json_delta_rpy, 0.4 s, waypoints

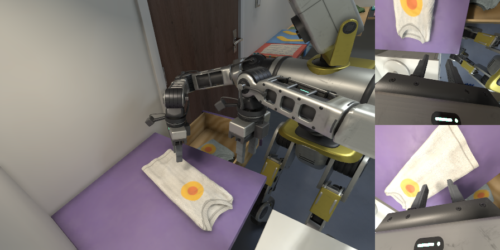R 423 -277 223, 18 3 -98, -44 -89 -11, 48. L 333 -53 300, 11 0 -99, -99 -1 -11, 44. Base. Camera 683 194 719, -46 -67 -58, -75 64 -15

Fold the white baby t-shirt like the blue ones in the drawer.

{"right": {"position": {"x": 18.5, "y": 30.3, "z": -9.6}, "rotation": {"roll": -1.6, "pitch": 5.1, "yaw": 14.0}, "grip": 0.47}, "left": {"position": {"x": 0.2, "y": -0.3, "z": 0.0}, "rotation": {"roll": 0.1, "pitch": 0.0, "yaw": 0.0}}, "base": {"forward": 0.1, "left": 0.0, "turn_left": 0.0}}
